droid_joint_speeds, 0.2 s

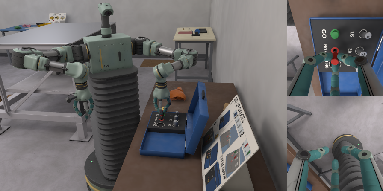R joints 110 52 -116 126 -113 89 44, 398 -248 133, 0 0 -100, -100 0 0, 35, tips 0 -26 146, 23 13 147, -22 13 147. L joints 83 37 -89 107 -131 107 123, 474 161 86, 0 0 -100, 6 100 0, 14, tips 0 15 146, 13 -8 146, -13 -8 146. Torso joints 349. Base. Camera 1591 -391 735, -85 34 -40, 39 92 -4

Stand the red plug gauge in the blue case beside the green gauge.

[0.00, 0.00, 0.00, 0.00, 0.00, 0.00, 0.00, 0.75, 0.000, 0.000, 0.000, 0.000, 0.000, 0.000, 0.000, 0.000, 0.000, -0.09, -0.01, -0.02, -0.03, -0.05, -0.07, 0.02, 1.00, 0.000, 0.000, 0.000, 0.000, 0.000, 0.000, 0.000, 0.000, 0.000, 0.000, 0.000, 0.000, 0.00]
